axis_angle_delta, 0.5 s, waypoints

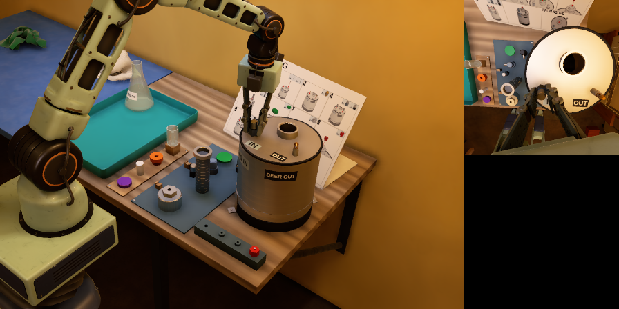R 549 -136 1046, -1 2 -100, 30 -95 -2, 22. Base. Camera -428 -765 1813, 65 46 -60, 60 -79 5

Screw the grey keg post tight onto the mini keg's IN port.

position: 0.0 0.0 0.1; rotation: -0.05 0.14 -0.99 1.3; gripper: 3.6
base: 0.0 0.0 0.0
